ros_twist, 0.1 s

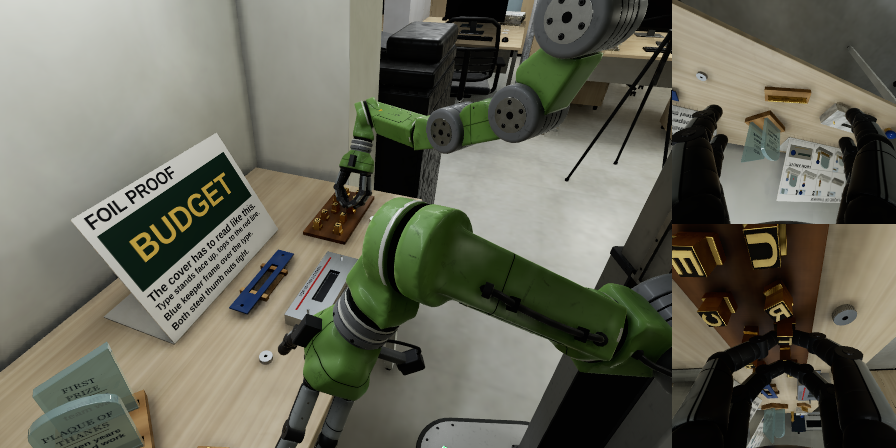R 440 -487 869, 19 46 -87, -92 39 0, 9, tips 18 -11 146, 18 14 146, -18 5 145, -18 -4 145. L 481 228 1045, 47 4 -88, -7 100 0, 126, tips 18 74 147, 18 -74 147, -18 -74 147, -18 74 147. Base. Camera 415 487 1478, 5 -82 -57, -100 -6 -1

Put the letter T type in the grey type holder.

right_twist: {linear: {x: 0.001, y: 0.000, z: 0.050}, angular: {x: 0.00, y: 0.00, z: 0.00}}
right_gripper: {position: 0.000}
right_thumb: {thumb_x: 0.000, thumb_y: 0.000, thumb_z: 0.000}
right_index: {index_x: 0.000, index_y: 0.000, index_z: 0.000}
right_middle: {middle_x: 0.000, middle_y: 0.000, middle_z: 0.000}
right_ring: {ring_x: 0.000, ring_y: 0.000, ring_z: 0.000}
left_twist: {linear: {x: 0.000, y: 0.000, z: 0.000}, angular: {x: 0.00, y: 0.00, z: 0.00}}
left_gripper: {position: 0.126}
left_thumb: {thumb_x: 0.000, thumb_y: 0.000, thumb_z: 0.000}
left_index: {index_x: 0.000, index_y: 0.000, index_z: 0.000}
left_middle: {middle_x: 0.000, middle_y: 0.000, middle_z: 0.000}
left_ring: {ring_x: 0.000, ring_y: 0.000, ring_z: 0.000}
cmd_vel: {linear: {x: 0.000, y: 0.000}, angular: {z: 0.00}}
